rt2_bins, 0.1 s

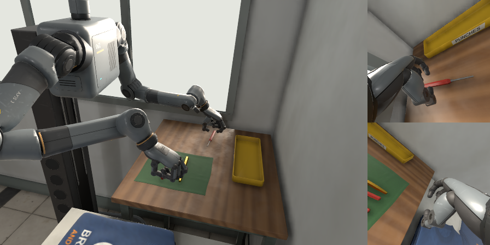R 408 -278 124, 0 -1 -100, 99 -13 0, 20, tips 17 21 108, 26 71 109, 6 44 75, -13 40 67. L 561 210 32, -1 1 -100, -99 -14 1, 19, tips 17 -22 108, 26 -71 109, 6 -44 75, -13 -40 67. Base. Camera 495 -880 651, -7 88 -47, 99 10 5

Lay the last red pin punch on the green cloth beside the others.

0 128 128 128 128 128 128 203 128 128 128 128 128 128 128 128 128 128 128 128 129 128 120 128 128 128 203 128 128 128 128 128 128 128 128 128 128 128 128 128 128 128
